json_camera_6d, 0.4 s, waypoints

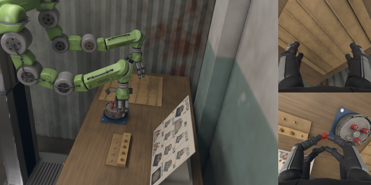R -96 96 1510, -8 86 51, -25 -51 82, 12, tips 19 -14 146, 18 14 146, -18 7 144, -18 -7 144. L -30 -141 1897, -8 86 51, -64 -44 63, 126, tips 18 76 146, 18 -76 146, -18 -71 147, -18 72 147. Base. Camera 975, 8 -86 -51
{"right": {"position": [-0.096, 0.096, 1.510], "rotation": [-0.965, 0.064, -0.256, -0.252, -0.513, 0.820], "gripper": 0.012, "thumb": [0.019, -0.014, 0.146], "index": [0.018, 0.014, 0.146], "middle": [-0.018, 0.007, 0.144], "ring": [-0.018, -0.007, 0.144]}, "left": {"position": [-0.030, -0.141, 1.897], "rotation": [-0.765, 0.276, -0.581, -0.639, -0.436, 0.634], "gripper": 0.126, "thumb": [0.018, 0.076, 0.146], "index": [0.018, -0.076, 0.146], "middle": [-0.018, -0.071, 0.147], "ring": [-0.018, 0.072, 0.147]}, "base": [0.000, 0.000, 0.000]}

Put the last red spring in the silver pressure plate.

{"right": {"position": [-0.097, 0.069, 1.537], "rotation": [-0.954, -0.216, 0.208, 0.288, -0.468, 0.835], "gripper": 0.000, "thumb": [0.019, -0.008, 0.144], "index": [0.018, 0.004, 0.142], "middle": [-0.018, 0.005, 0.143], "ring": [-0.018, -0.005, 0.143]}, "left": {"position": [-0.030, -0.141, 1.897], "rotation": [-0.765, 0.277, -0.581, -0.639, -0.436, 0.634], "gripper": 0.126, "thumb": [0.018, 0.076, 0.146], "index": [0.018, -0.076, 0.146], "middle": [-0.018, -0.071, 0.147], "ring": [-0.018, 0.072, 0.147]}, "base": [0.000, 0.000, 0.000]}
